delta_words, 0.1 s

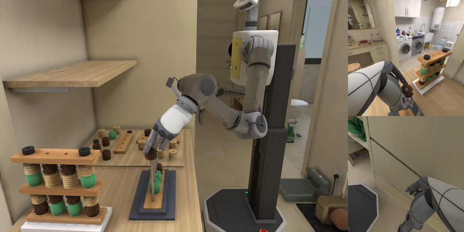R 249 558 1602, 38 93 0, -93 38 0, 104, tips 9 -10 133, 25 112 135, 7 113 135, -11 113 131. L -73 301 629, -51 84 20, 32 -3 95, 20, tips 14 -25 134, 17 -75 135, 7 -48 68, -11 -47 60. Base. Camera 1400, 0 31 95, 100 1 0

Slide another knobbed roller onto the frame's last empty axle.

R right 0i500500500m500500500r500500500 L down 53 away 1 tipaway 0 close 15t499487497i501512497m500500500r500500500 B500500500
